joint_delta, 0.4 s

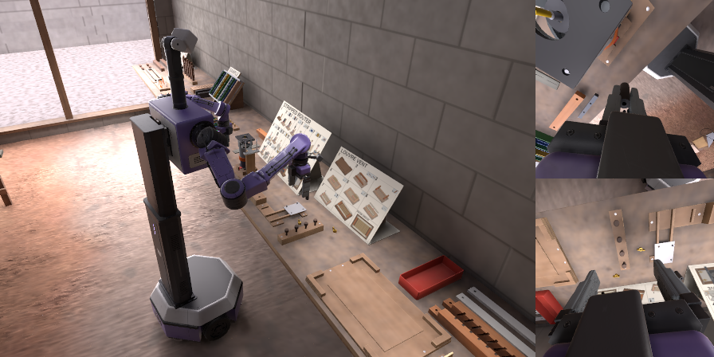R joints 138 116 57 120 24 141 -41, 328 -501 253, -1 0 -100, 11 99 0, 94. L joints 69 58 99 137 -67 -112 46, 341 158 183, 1 0 -100, -92 -38 -1, 17. Torso joints 810. Base. Camera -543 -1534 1131, 48 70 -52, 82 -57 -1

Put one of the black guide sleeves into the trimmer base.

R500501499500500499500500 L679319506376716409617483 T501 B500500500
